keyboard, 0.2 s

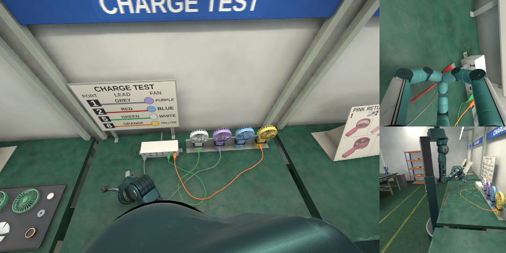R -260 699 243, -27 73 62, 63 -36 69, 0, tips 0 -9 137, 5 3 135, -9 5 137. Base. Head -28 52. Camera 764, 0 78 62, 100 0 0

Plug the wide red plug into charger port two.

> d22 w34 i1 e8 j1 x1
